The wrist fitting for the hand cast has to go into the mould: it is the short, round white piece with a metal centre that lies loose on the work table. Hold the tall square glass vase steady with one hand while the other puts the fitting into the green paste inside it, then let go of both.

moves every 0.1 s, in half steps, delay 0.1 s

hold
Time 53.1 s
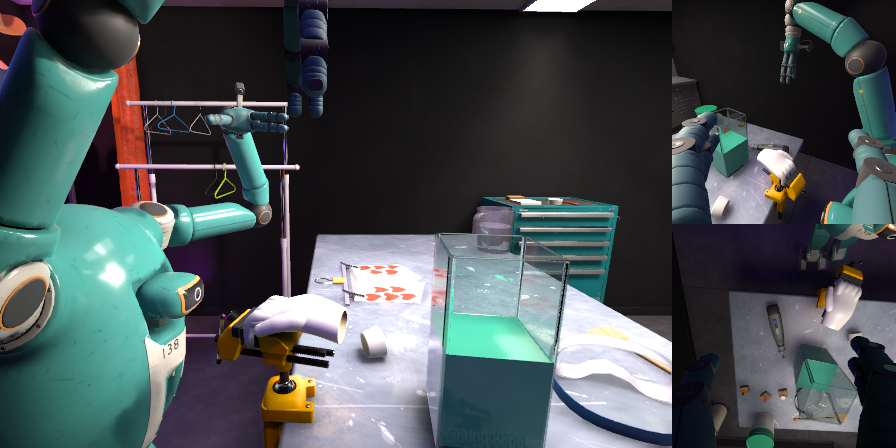C511 R494489338501600500488500599126t500425646i512574647m488574647e433469360 L455486443539509408408500461126t500575645i512426647m488426647e439549529

Lt500502499i500498499m500498499
Lt500510494i500490495m500490495
Lt500519488i500480489m500480489
Lt500522483i500476484m500476484
Lt500517486i500481487m500481487
hold
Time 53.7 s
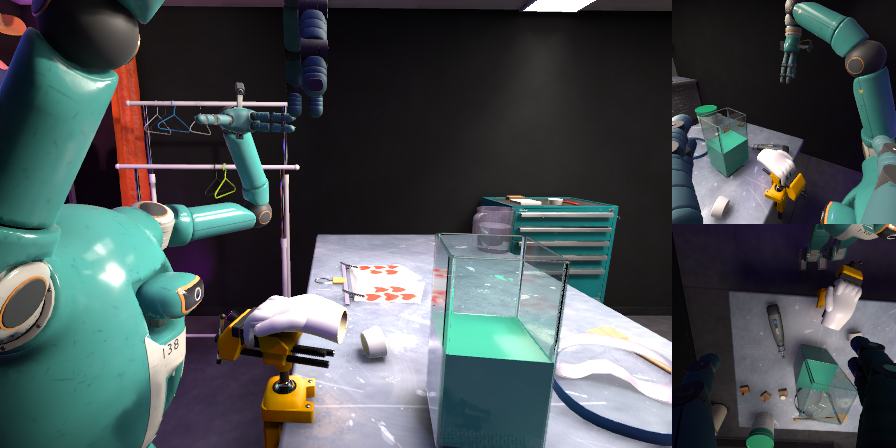C511 R494489338501600500488500599126t500425646i512574647m488574647e433469360 L455486443539509408408500461126t500595632i512405634m488405634e439549529

Lt500504496i500496496m500496496
hold
Rt500501500i500499500m500499500
R505508510500494500500t500509500i500491500m500491500
R514518525502486498500t500512500i500488500m500488500e504506526
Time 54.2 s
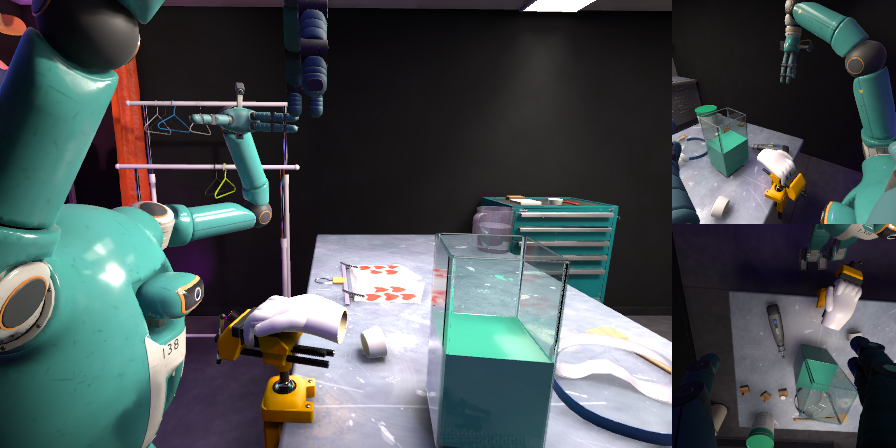C511 R494489338501600500487500599126t500426646i512572647m488572647e433469360 L455486443539509408408500461126t500602626i512399630m488399630e439549529

R523532544504478496500t500511499i500489499m500489499e508512548
R533544558506470496500t500508499i500490499m500490499e512520557
R533550564506464494500t500506500i500489500m500489500e515524565
R533556564506464494500t500506500i500488500m500488500e517530567
R529556564506464494500t500506500i500488500m500488500e517534567
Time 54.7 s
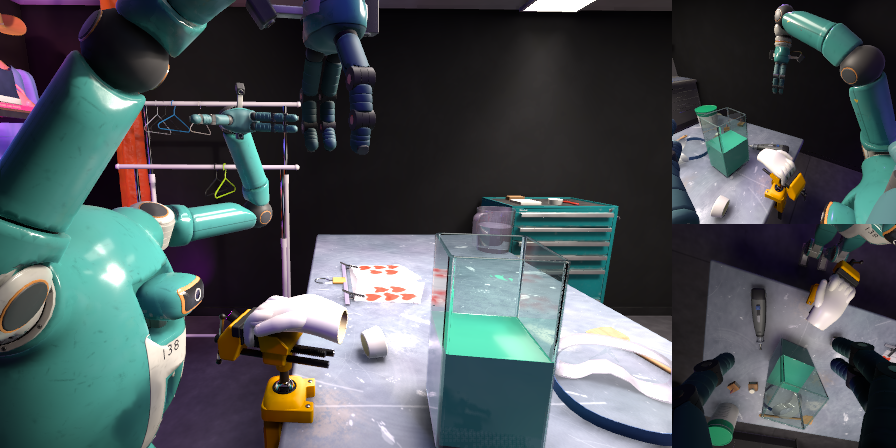C511 R502501353505600505460497591092t500443646i512551647m488551647e437474376 L455486443539509408408500461126t500602626i512399630m488399630e440548529

R527556562508462493500t500507500i500495500m500495500e519540565
R525556560508462493500t500508500i500495500m500495500e512536557
R523560558506464494500t500509500e506530546
R518562557506464494500t500500501i500497500m500497500e504528548
R516562555506462494500t500510500i500489499m500489499e501532544
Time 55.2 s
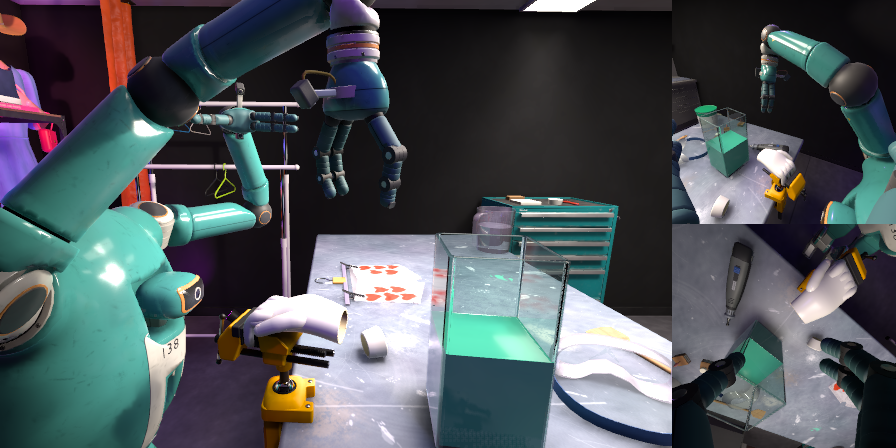C511 R508515368507599512433496574073t500453646i512544647m488544647e439482388 L455486443539509408408500461126t500602626i512399630m488399630e439549529

R514560553506462494500t500503500i500499500m500499500e505536542
R514562553508464493500t500503499e507536538
R514558553508464493500e505534534
R514566555506462496500e509540533
R514564555506462494500e506538532
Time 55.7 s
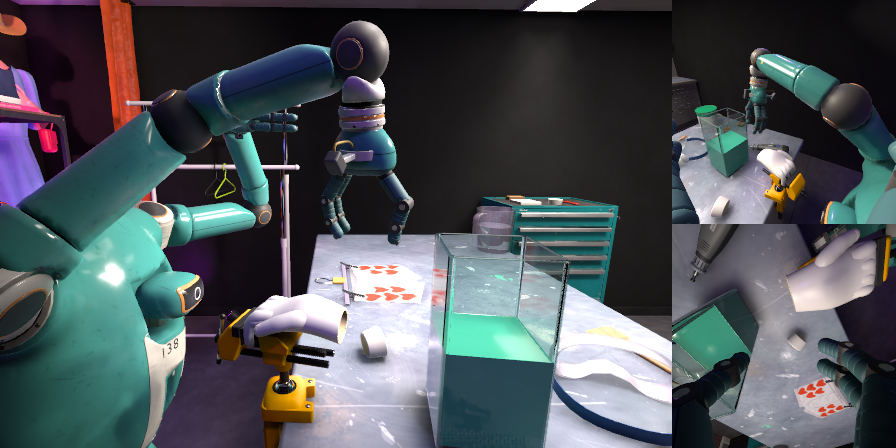C511 R512532383507598520412497547068t500457645i512542647m488542647e441491399 L455487443539509408408500461126t500602626i512399630m488399630e439549529

R514558555505464492500e504528524
R512562553506464494500e505522516
R514562553508464493500e509524513
R516562553508464493500
R516562553506462494500e515542519
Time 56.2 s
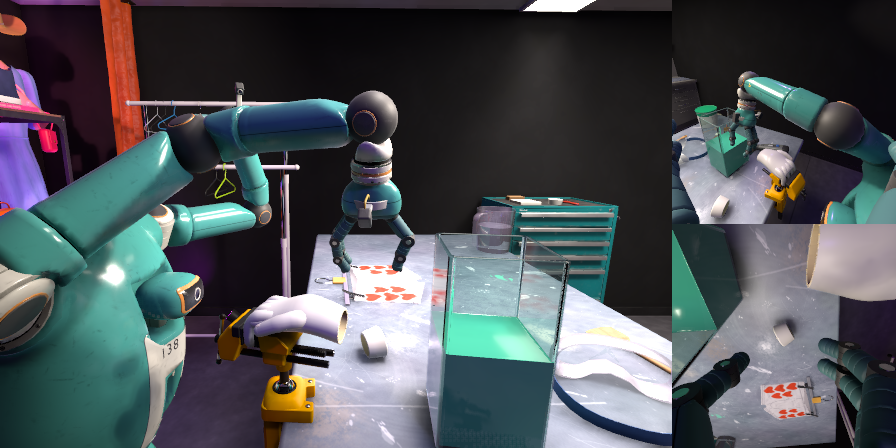C511 R516549398505596528401501514068t500457645i512542647m488542647e442499405 L455486443539509408408500461126t500602626i512399630m488399630e439549529

R514562555506462494500e515546519
R512564555506464494500
R512572553506468494500
R512584549506472496500
R507582540504482498500
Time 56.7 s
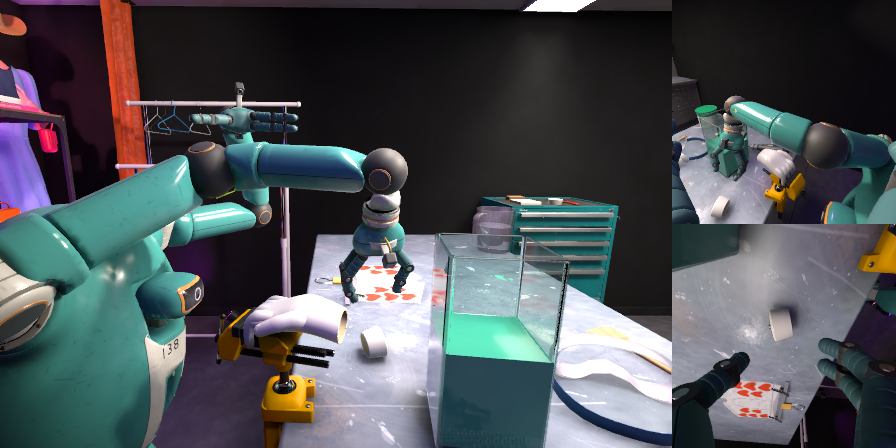C511 R520569414499594533403507479068t500457645i512542647m488542647e447513409 L455486443539509408408500461126t500602626i512399630m488399630e439549529

R504568526502492498500
R499544514
hold
R500502500500500500500
hold
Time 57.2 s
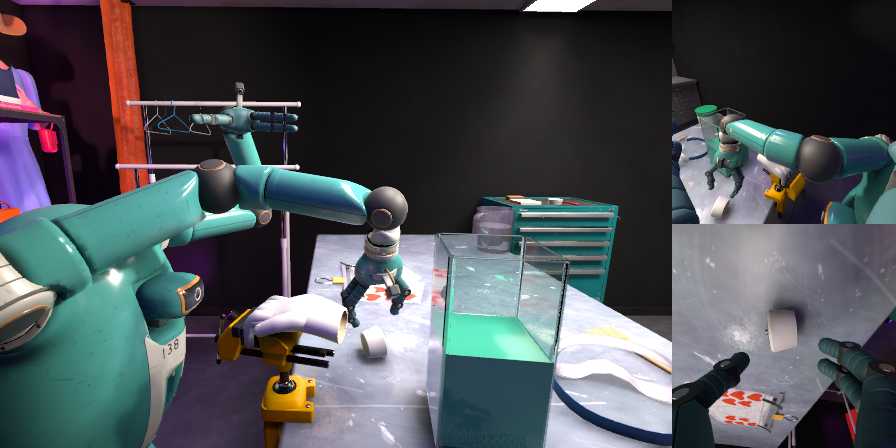C511 R521579418499594534403508475068t500457645i512542647m488542647e448518411 L455486443539509408408500461126t500602626i512399630m488399630e439549529

hold
R500512504
R501530508t500501500i500499500m500499500
R501546514t500502500
R501552516500498500500t500510500i500493500m500493500
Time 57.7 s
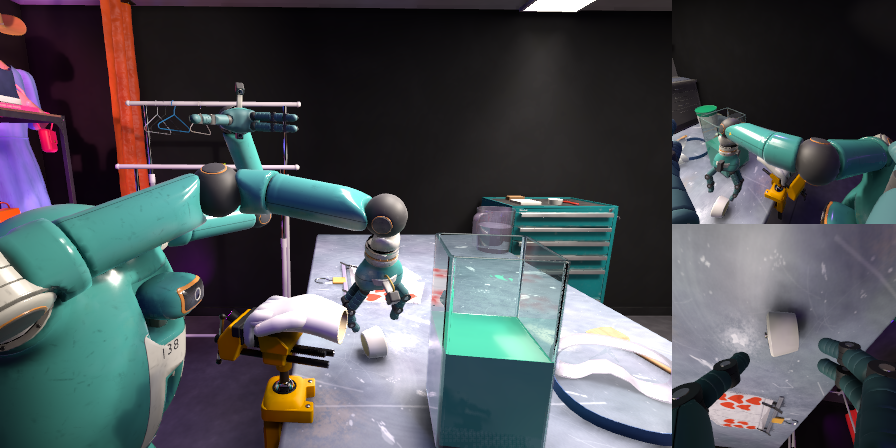C511 R521584419499594534404508475068t500457645i512542647m488542647e448519412 L455486443539509408408500461126t500602626i512399630m488399630e439549529

R501550516t500504500i500496500m500496500
R499542512t500509499i500493499m500493499
R501534510t500499500i500499500m500499500
R501528510i500501500m500501500
R500520506
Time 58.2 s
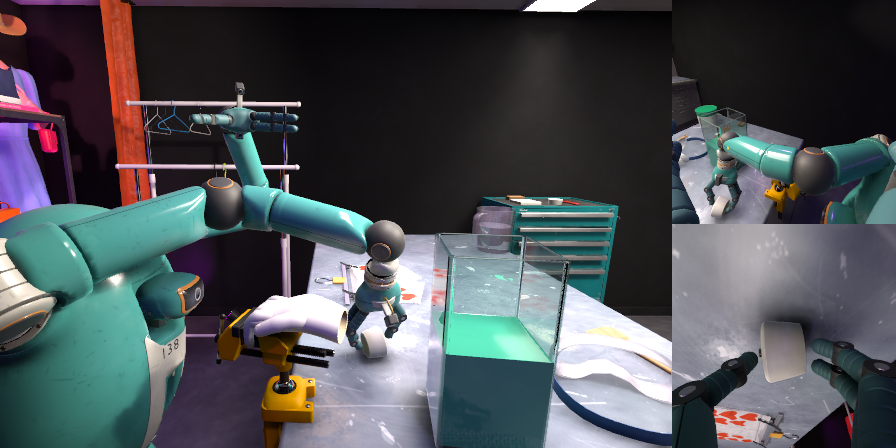C511 R521595422499594534404508474054t500464645i512536646m488536646e449525413 L455486443539509408408500461126t500602626i512399630m488399630e439549529

hold
hold
Rt500505500i500495500m500495500
R500500500
Rt500505500i500495500m500495500
Rt500505500i500495500m500495500
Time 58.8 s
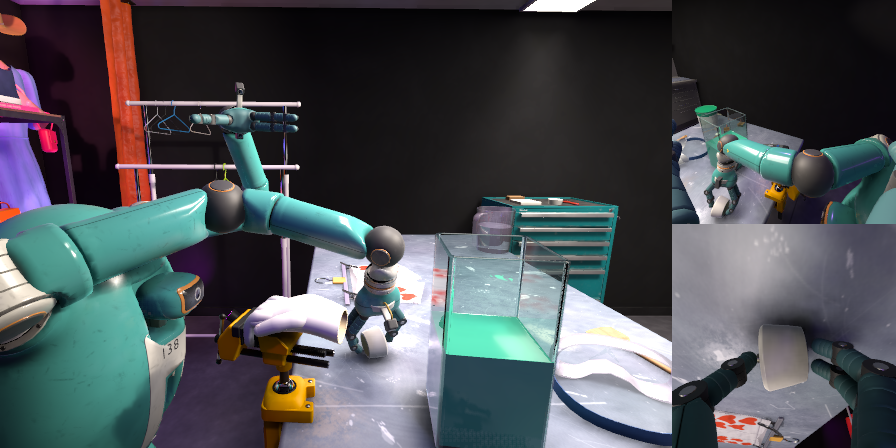C511 R521597423499594534404508474050t500466645i512533646m488533646e449527413 L455486443539509408408500461126t500602626i512399630m488399630e439549529

Rt500505500i500495500m500495500
Rt500505500i500495500m500495500
Rt500501500i500495500m500499500
Rt500506498i500496499m500496499
Rt500517495i500489497m500488497
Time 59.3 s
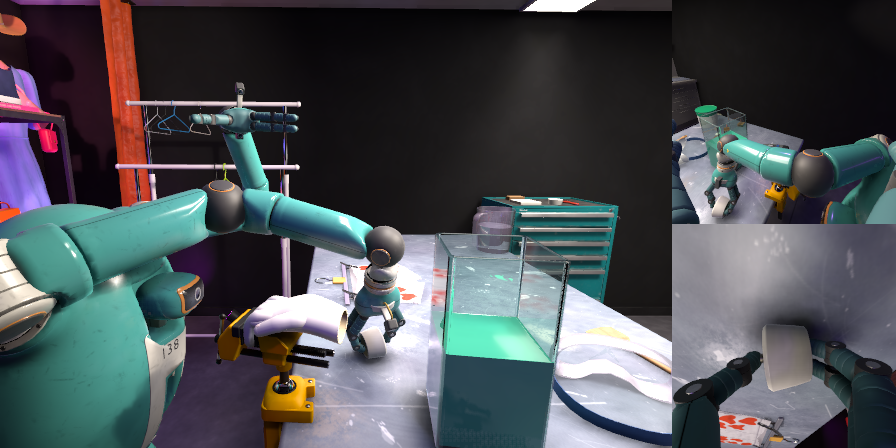C511 R521597423499594534404508474042t500470646i512528647m488530647e449527413 L455486443539509408408500461126t500602626i512399630m488399630e439549529

Rt500527490i500481494m500480494
Rt500529489i500479493m500478493
Ri500477493m500477493
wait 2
R500474500
R500446498500496498500
R503418490497488492500e491456493
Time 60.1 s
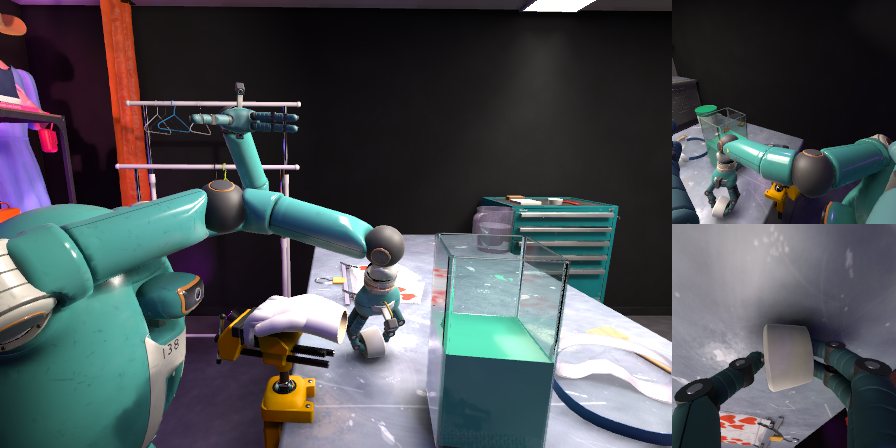C511 R521593423499594534404508474038t500473645i512528646m488528646e448524413 L455486443539509408408500461126t500602626i512399630m488399630e439548529

R502406480495480490500
R504400472493474487500
R506404467493470483500
R506406467492468481500
R506406467493466483500
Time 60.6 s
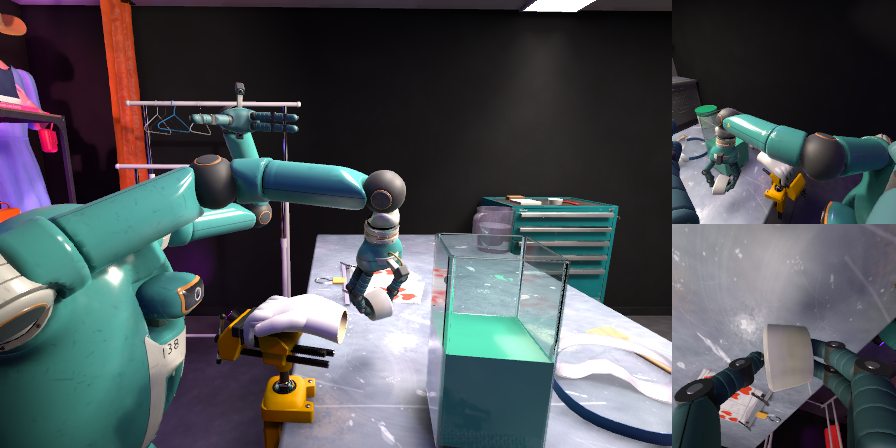C511 R522571417503595530412517456038t500473645i512528646m488528646e446514411 L455486443539509408408500461126t500602626i512399630m488399630e439549529

R506406467493466483500
R505406465493468483500 L502504498t500496504i500504503m500504503
R505406465492468481500 L513520493500492500500t500497502i500502502m500502502
R506404467490466481500e494454472 L529540488502484502500t500491507i500508506m500508506
R506406467491468483500 L545560481502478504500t500498501i500501500m500501500
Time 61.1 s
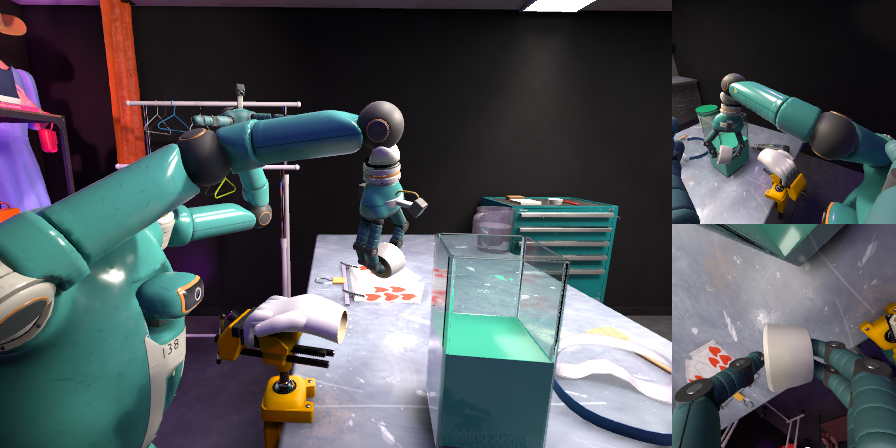C511 R524546408511596525433526430038t500473645i512528646m488528646e444504406 L456488442541509409409500459126t500599628i512401631m488401631e439550529

R508410467493468483500 L556576476502474504500t500493505i500506503m500506503
R510420467493468483500e506478473 L562584471504470504500t500501500i500499499m500499499
R514428469492468481500e510484475 L562584469504468504500t500497503i500502502m500502502
R518440471492466481500 L563582465504468504500t500503498i500498498m500498498
R522448470493466483500 L567576459502468504500e534510469
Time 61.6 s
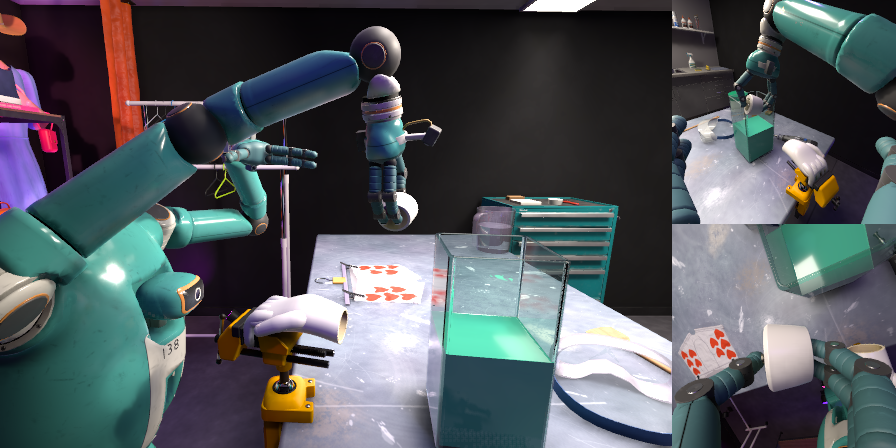C511 R526523399521595522462528412038t500473645i512528646m488528646e445495398 L471508436562513422422498438126t500594632i512405634m488405634e436556531

R526460472493468483500 L568570449502468504500e554508450
R532472473492468481500 L568564441504468504500e567506431
R536484475492468481500 L567556437504468504500
R538492475492468481500 L569548430504470504500i500498499m500498499
R542504477493468483500 L568544423504470504500
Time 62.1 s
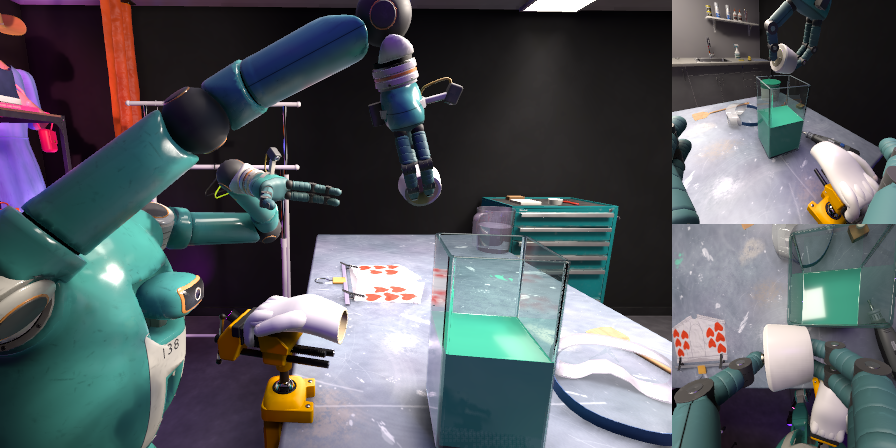C511 R534513392530593523496525403038t500473645i512528646m488528646e449491390 L490526422581517444443498418126t500596630i512406633m488406633e450558517

R546508478493466483500 L568538417502470502500
R548512478492466481500 L566532415502472502500
R546514478492468481500 L563528413504474504500e542472390
R544512479492468481500e528518478 L563526411504474504500e532440399
R546514478492468481500 L565526413502474502500e523420404
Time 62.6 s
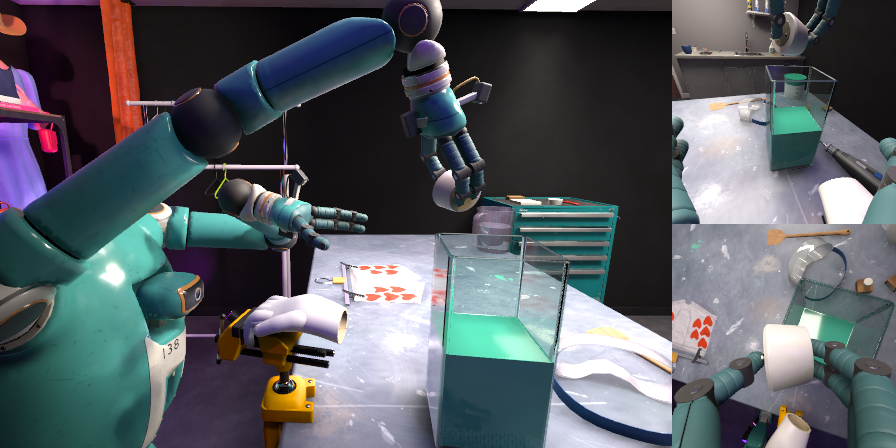C511 R546515386538589526529515406038t500473645i512528646m488528646e456493382 L508536400592522467466499406126t500596630i512404632m488404632e465555487

R546514478492468481500 L570526418502476502500e511418407
R546514478493468483500 L573530430502480504500e501428414
R537510483495474484500 L565528455500488502500e497442440
R529508488497482488500 L554524478500494502500e496458468
R516504495498490494500 L532514494e497478488
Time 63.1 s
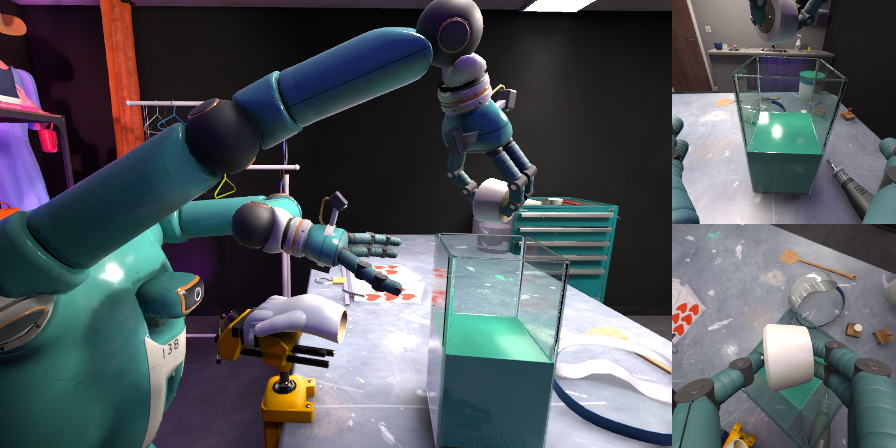C511 R558518380544584532556502417038t500473645i512528646m488528646e464498373 L526544381596523486485500401126t500596630i512404632m488404632e467537464

L512502499
hold
hold
L516506499500500498500t500497503i500505503m500505503e498490498
L532512496500502496500t500496503e497482492
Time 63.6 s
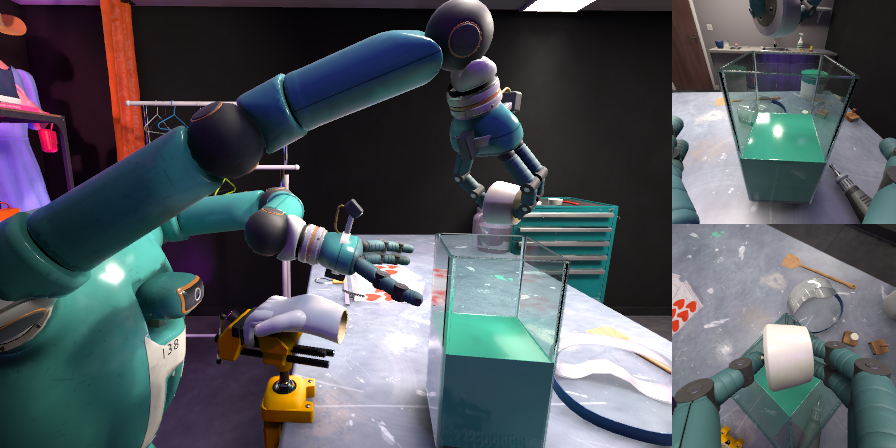C511 R560519379545583533560500420038t500473645i512528646m488528646e466499370 L530546380596524486486500401126t500596630i512404632m488404632e467533462

L538514493t500496504i500505503m500505503e497480488
L536516493498502498500t500499501i500501500m500501500e497484486
L530510494t500494504i500505503m500505503e497488486
L524508496500502498500t500497501i500502501m500502501e497492490
L514506497t500494504i500505503m500505503e500496494
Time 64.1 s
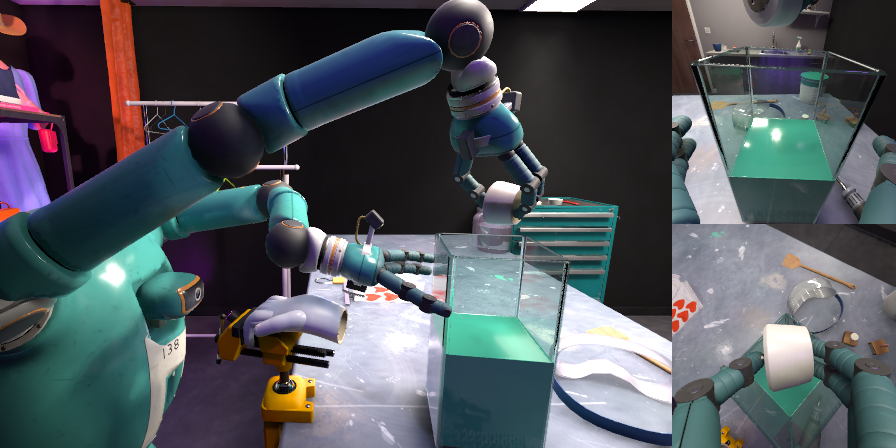C511 R560519379545583533560500420038t500473645i512528646m488528646e466499370 L539549378596522485485500401126t500592635i512410636m488410636e466530460

L504502500500500498500t500503498i500499499m500499499
Lt500499501i500501501m500501501
Li500501501m500501501
L500500500t500497503i500503503m500503503
Li500503503m500503503
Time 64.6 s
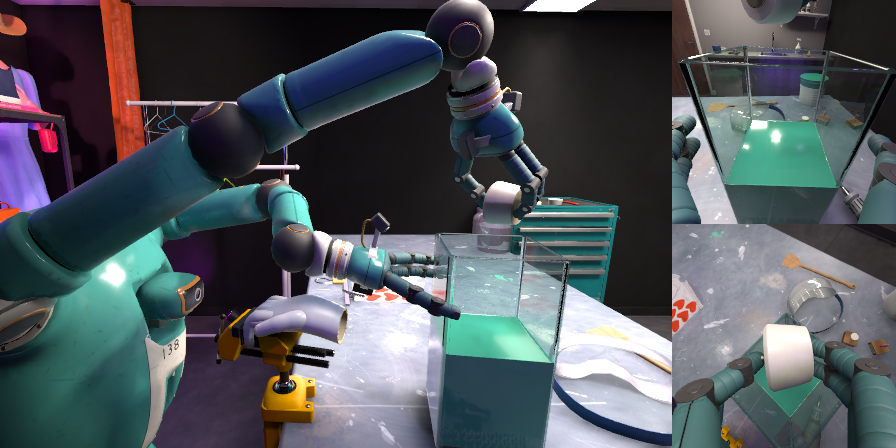C511 R560519379545583533560500420038t500473645i512528646m488528646e466499371 L541550378597520485485500401126t500589636i512412637m488412637e466529459

Lt500497503i500504503m500504503
Lt500494504i500506504m500506504
Lt500493504i500506504m500506504
Lt500494503i500505503m500505503
Lt500500499i500501500m500506503
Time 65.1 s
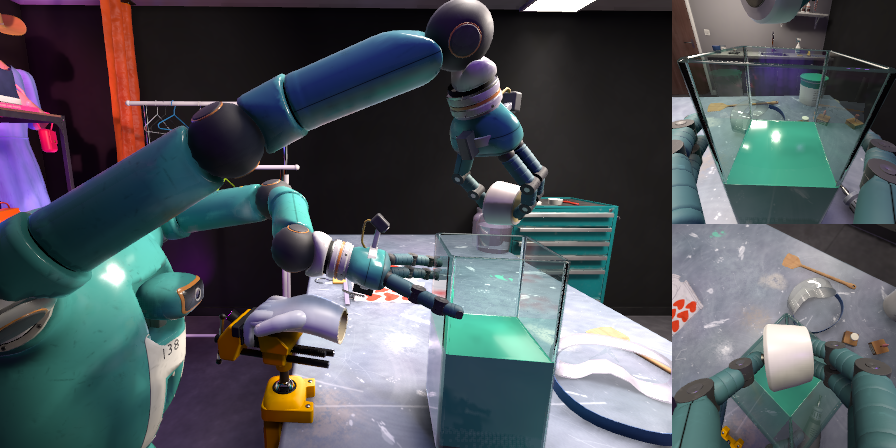C511 R560519379545583533560500420038t500473645i512528646m488528646e466499371 L541550378597520485484500401126t500583641i512418642m488418642e466529459

Lt500496502i500506502m500505502
Lt500489504i500510504m500509503
Lt500483507i500513505m500512504
hold
R500500500 Li500512505
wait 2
R500520498498500502500
R500544498496500506500
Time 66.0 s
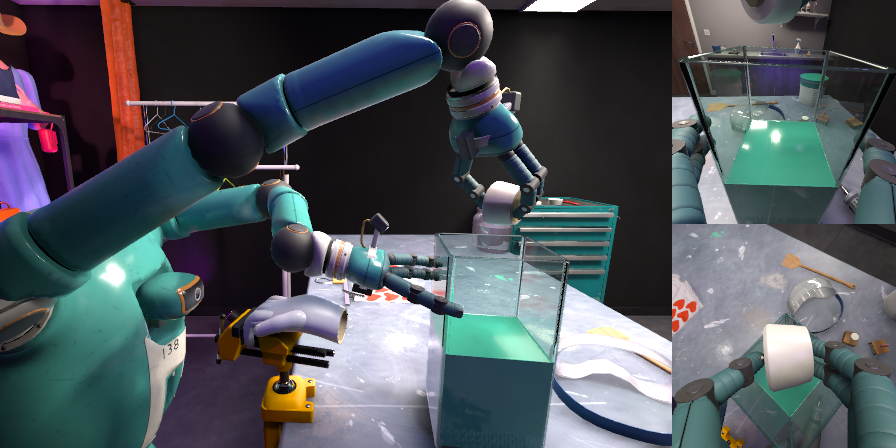C511 R560519379545583533560500420038t500473645i512528646m488528646e466499371 L540550378597520485484500401126t500580642i512420643m488421643e466529459

R500568498493500511500
R498580498489500513500
R498586498489500515500
R500588500489500517500
R504586500491500513500
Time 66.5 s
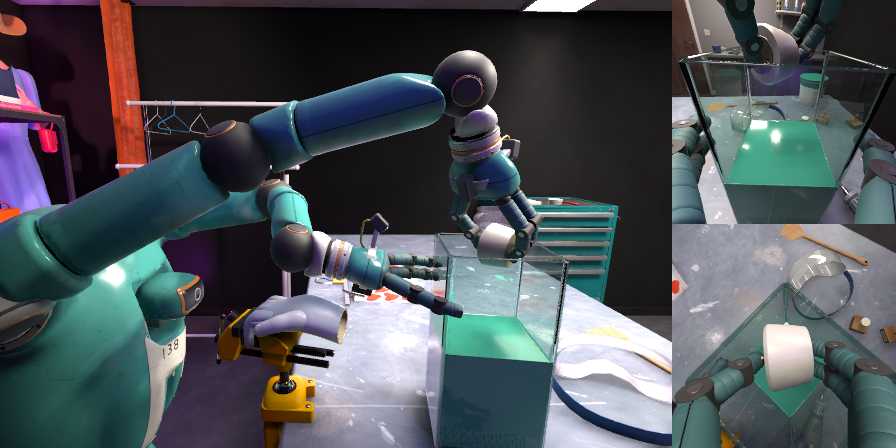C511 R559537379536589527560500420038t500473645i512528646m488528646e467505376 L540550378597520485484500401126t500580642i512420643m488421643e466529459

R506580502493500509500
R506570502
R506560502e506534522
R506548500e503528518
R504538500e503520512
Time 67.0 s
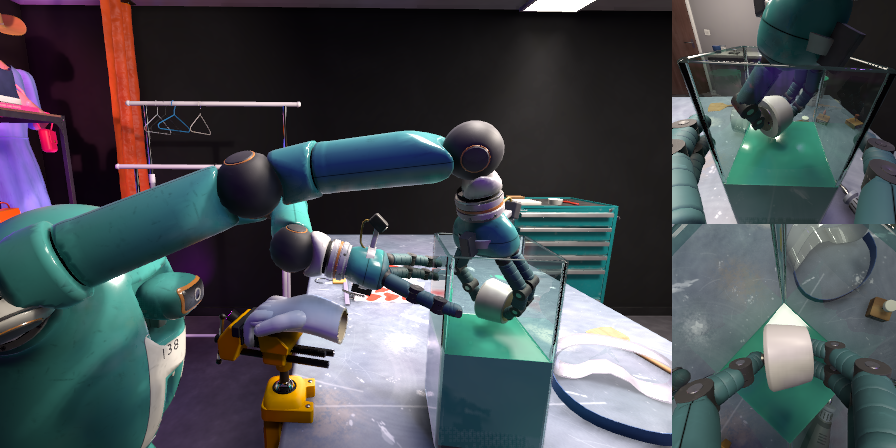C511 R560557379530593523560500420038t500473645i512528646m488528646e471515381 L540550378597520485485500401126t500580642i512420643m488421643e466529459

R504530500
R504528500
R502518500
hold
hold
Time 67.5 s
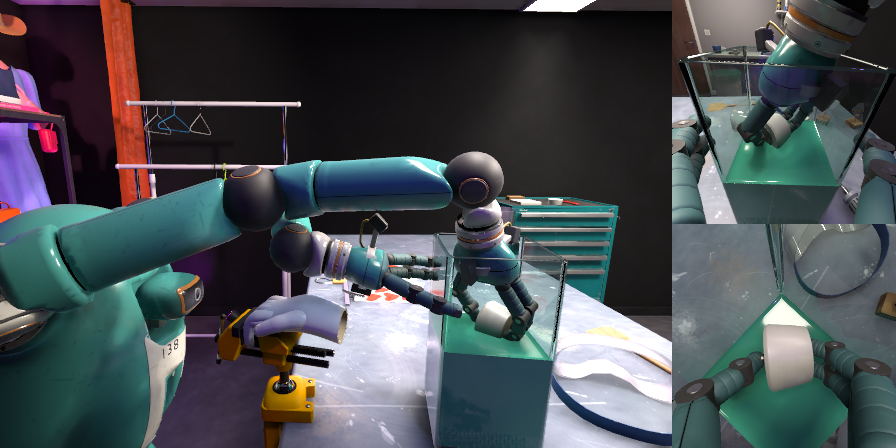C511 R561565379530593522560500420038t500473645i512528646m488528646e471519383 L540550378597520485485500401126t500580642i512420643m488421643e466529459

hold
hold
R502500500
R504500500
hold
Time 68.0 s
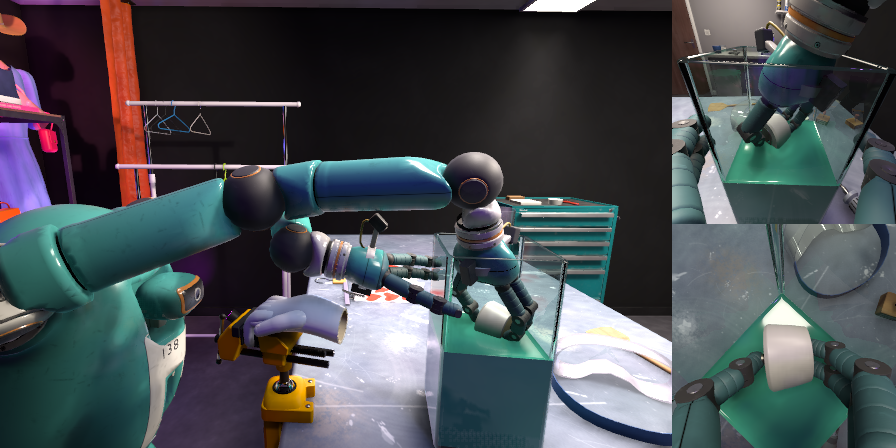C511 R561565379530593522560500420038t500473645i512528646m488528646e471519383 L540550378597520485485500401126t500580642i512420643m488421643e466529459

hold
hold
Rt500525490i500480494m500480494
Rt500513496i500490498m500490498
Rt500498500i500502500m500501500
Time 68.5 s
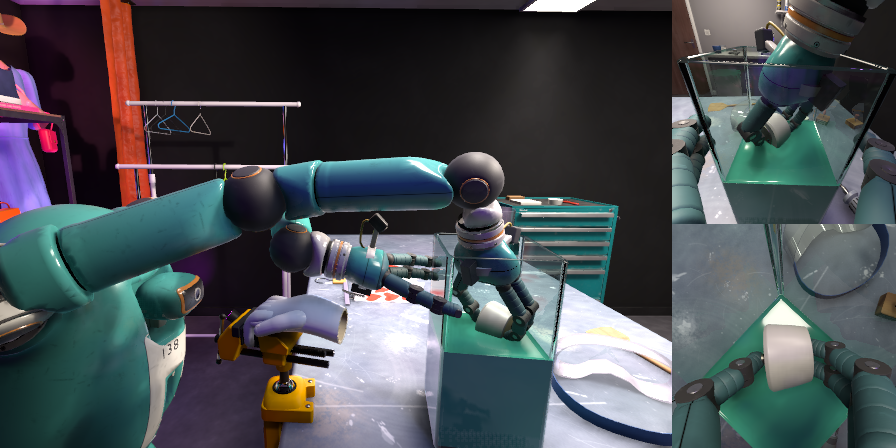C511 R561565379530593522560500420038t500472645i512528646m488528646e471519382 L540550378597520485485500401126t500580642i512420643m488421643e466529459

Rt500493500i500506500m500505500
Rt500493501i500506500m500505500
Rt500494500m500505500
Rt500498500i500502500m500502500
hold
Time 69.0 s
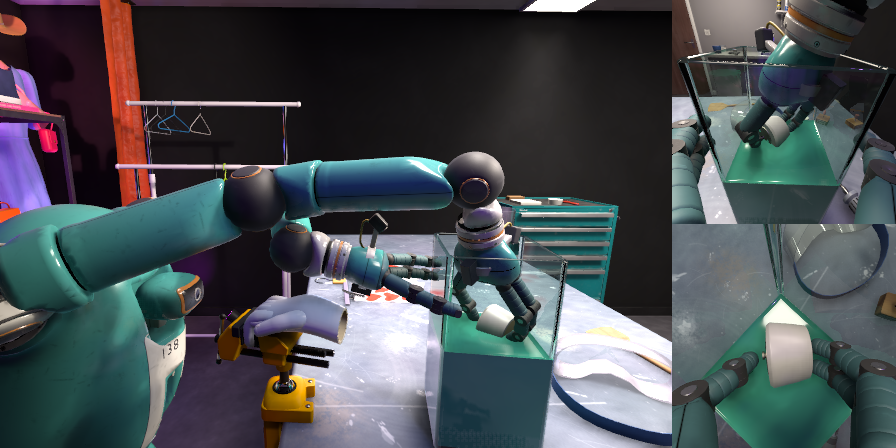C511 R561565379530593522560500420051t500465645i512534646m488534646e471519382 L540550378597520485485500401126t500580642i512420643m488421643e466529459

R500488500
R496466498
R492440499
R490420497
R492410497504500496500
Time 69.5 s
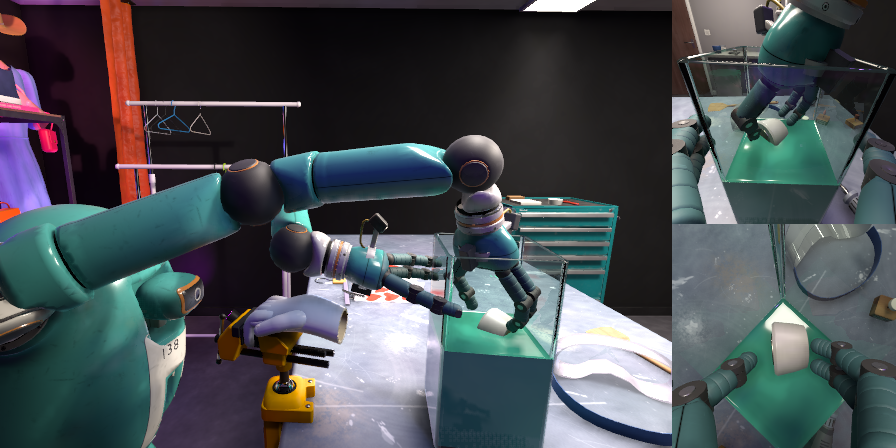C511 R560558379530593522560500420053t500464645i512534646m488534646e471516381 L540550378597520485485500401126t500580642i512420643m488421643e466529459

R494408496507500491500
R496408498511500485500
R498408498515500481500
R490414497513500483500 Lt500493503i500506503m500506503
R471420492509500487500 Lt500499500i500500501m500500501
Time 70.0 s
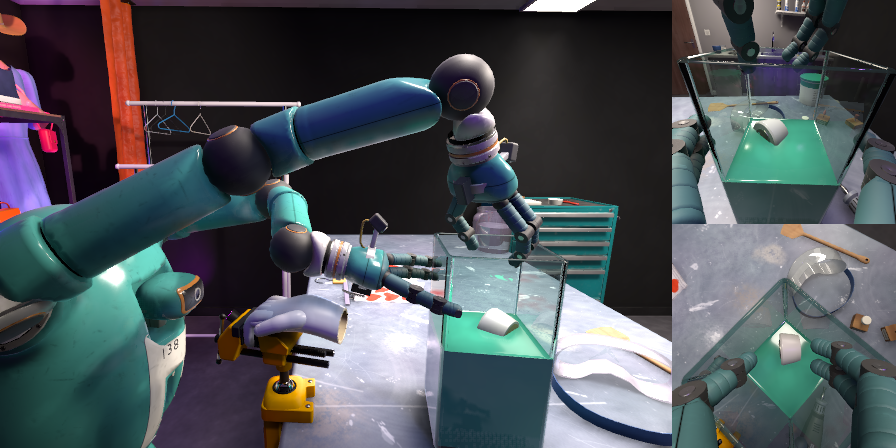C511 R559533379539587529560500420053t500464645i512534646m488534646e466505378 L540550378597520485485500401126t500580642i512420643m488421643e466529459

R457434491505500492500t500491500i500509500m500509500 Lt500501499i500499499m500499499
R453452494t500484500i500516500m500516500 Lt500503498i500499498m500498498
R465472495 Lt500504498i500498498m500497498
R484488495t500492500 Lt500509494i500492494m500492494
L492496501t500514489i500484491m500485491
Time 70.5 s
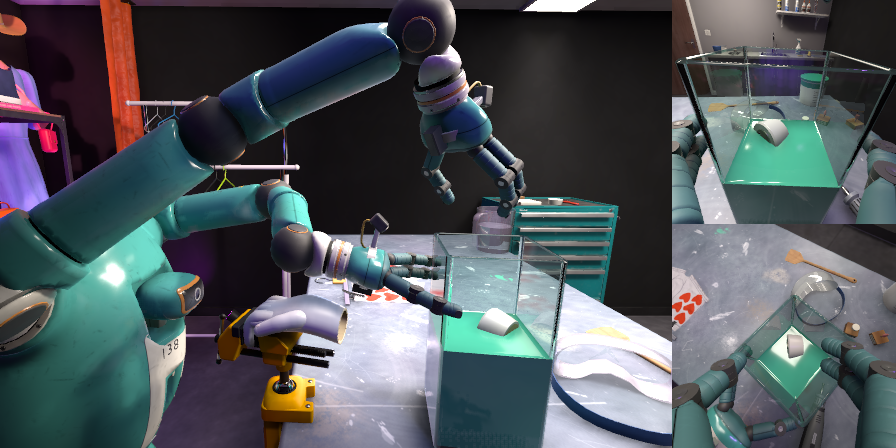C511 R549517377545583533560499420081t500450645i512548647m488548646e457495383 L541550378597520485485500401126t500585639i512417640m488417641e466529459

R500502500 L476490504i500487492m500487492
Ri500501500 L456480507
L442474508
L442474508
L450478506m500499499
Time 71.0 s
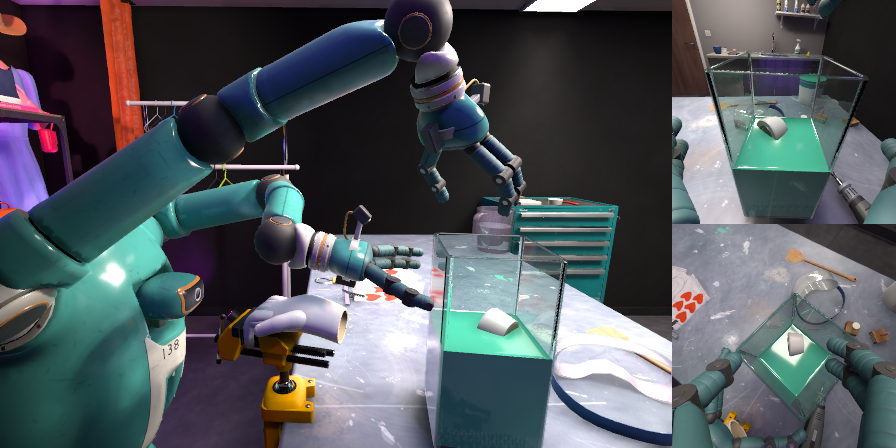C511 R548517377545583533560499420084t500449645i512550646m488550646e457495383 L532546379597520485484500401126t500597629i512403632m488403632e465526462

L468486504
L486494501
hold
L500500500
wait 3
R498500500
hold
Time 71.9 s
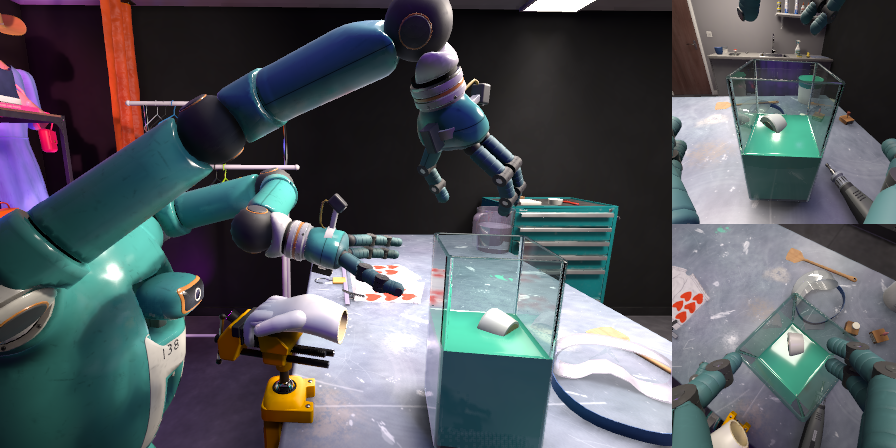C511 R548517377545583533560499420084t500449645i512550646m488550646e457495384 L525543380597520485484500401126t500598629i512402632m488402632e465523464

hold
hold
hold
hold
hold
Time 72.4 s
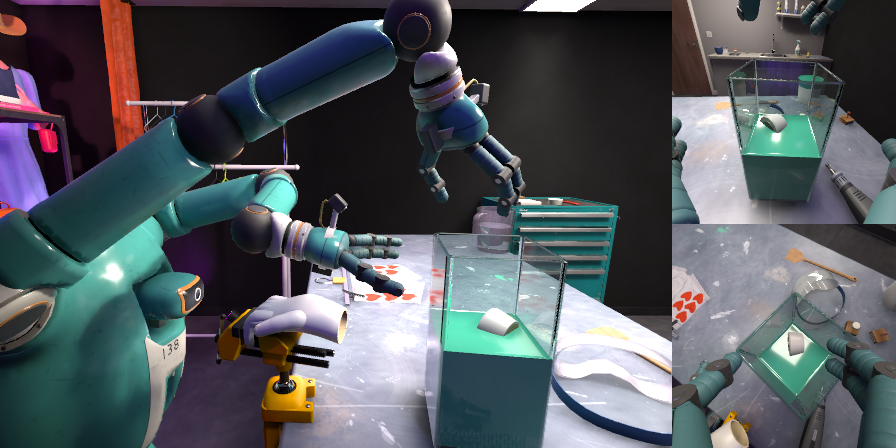C511 R548517377545583533560499420084t500449645i512550646m488550646e457495384 L525543380597520485485500401126t500598629i512402632m488402632e465523464

hold
hold
hold
hold
hold
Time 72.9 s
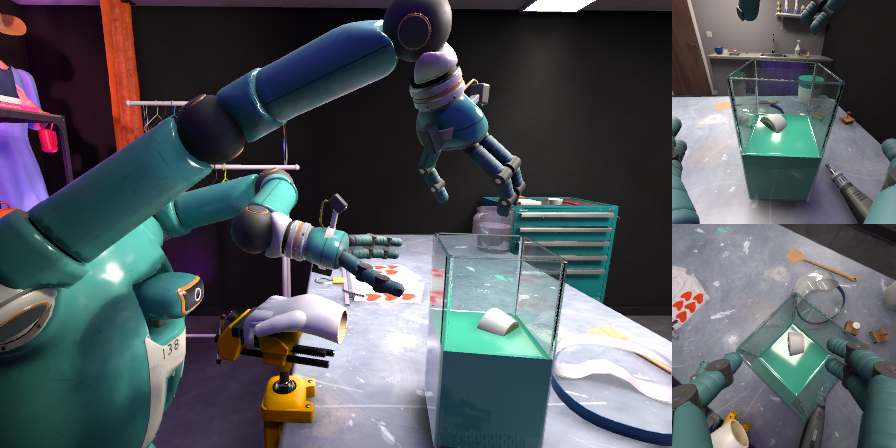C511 R548517377545583533560499420084t500449645i512550646m488550646e457495384 L525543380597520485484500401126t500598629i512402632m488402632e465523464

done
